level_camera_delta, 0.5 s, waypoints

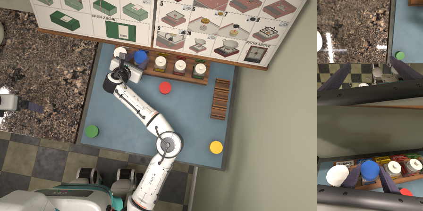R -73 1026 375, 34 69 64, 88 0 -47, 57. L -500 880 120, 0 100 0, 100 0 -2, 128. Base. Camera 1158, 1 99 15, 100 -1 0

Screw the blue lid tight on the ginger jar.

R501502499500559500490 L500500500500500500500 B500500500
